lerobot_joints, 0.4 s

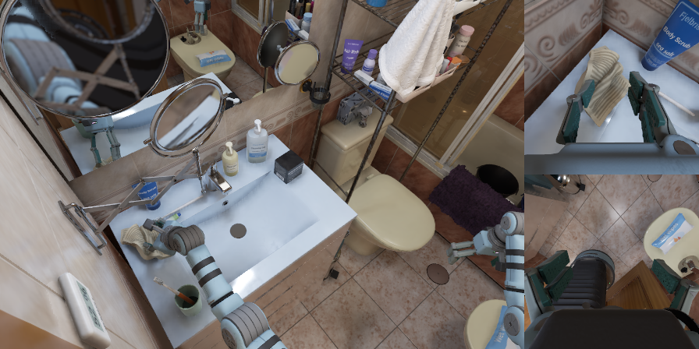R joints 70 0 45 0 -115 0, 553 -212 887, 0 0 -100, 0 -100 0, 120. L joints 65 51 32 2 -61 -140, 460 759 939, 31 66 -68, 95 -25 19, 55. Torso joints 249. Camera 51 398 1835, 61 7 -79, 14 -99 3
{"right_j1.pos": 69.6, "right_j2.pos": 0.0, "right_j3.pos": 45.3, "right_j4.pos": 0.0, "right_j5.pos": -115.0, "right_j6.pos": 0.1, "right_grip.pos": 100, "left_j1.pos": 64.7, "left_j2.pos": 50.6, "left_j3.pos": 31.8, "left_j4.pos": 1.5, "left_j5.pos": -60.9, "left_j6.pos": -140.0, "left_grip.pos": 46, "t1.pos": 248.9}

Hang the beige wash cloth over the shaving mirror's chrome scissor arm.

{"right_j1.pos": 69.6, "right_j2.pos": 0.0, "right_j3.pos": 45.5, "right_j4.pos": 0.0, "right_j5.pos": -115.1, "right_j6.pos": 0.0, "right_grip.pos": 100, "left_j1.pos": 60.2, "left_j2.pos": 50.3, "left_j3.pos": 32.8, "left_j4.pos": 1.1, "left_j5.pos": -59.4, "left_j6.pos": -134.8, "left_grip.pos": 46, "t1.pos": 248.9}
